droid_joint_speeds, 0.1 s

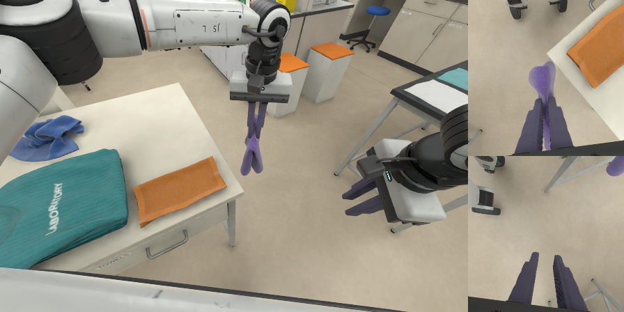R joints 121 63 -124 138 -93 73 -18, 344 -242 971, 14 1 -99, 99 0 14, 26. L joints 103 3 -104 66 -73 83 -120, 520 -13 1002, 0 0 -100, 0 100 0, 10. Torso joints 402. Base. Head 6 52. Camera 146 7 1364, 62 6 -78, 10 -100 0

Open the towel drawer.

[-0.01, -0.03, 0.01, -0.02, 0.01, -0.01, 0.02, 0.80, 0.00, 0.01, 0.00, 0.02, 0.00, 0.00, 0.01, 0.95, 0.000, -0.087, -0.003, 0.46, 0.00, 0.00]
